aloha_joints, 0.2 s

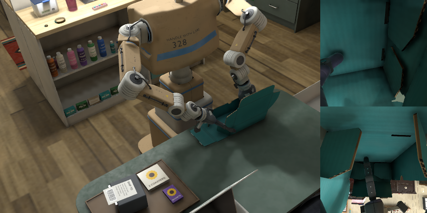R joints 82 35 -115 92 -14 15 -27, 413 -61 46, 5 78 -63, -100 7 1, 126, tips 0 -84 139, 0 81 141. L joints 100 -12 -128 76 -66 3 86, 439 110 32, 22 24 -95, 2 97 25, 88, tips 0 53 145, 0 -52 147. Torso joints 411. Base. Camera 1356 -911 1196, -67 38 -64, 55 83 -9
[1.745, -0.211, -2.239, 1.333, -1.157, 0.047, 1.506, 0.70, 0.000, 0.053, 0.145, 0.000, -0.052, 0.147, 1.426, 0.603, -2.015, 1.606, -0.243, 0.267, -0.473, 1.00, 0.000, -0.084, 0.139, 0.000, 0.081, 0.141, 0.411, 0.000, 0.000, 0.000]

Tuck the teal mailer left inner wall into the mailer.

[1.727, -0.239, -2.259, 1.301, -1.170, 0.056, 1.501, 0.71, 0.000, 0.053, 0.145, 0.000, -0.054, 0.147, 1.438, 0.608, -2.012, 1.617, -0.250, 0.267, -0.471, 1.00, 0.000, -0.078, 0.142, 0.000, 0.072, 0.145, 0.411, 0.000, 0.000, 0.000]
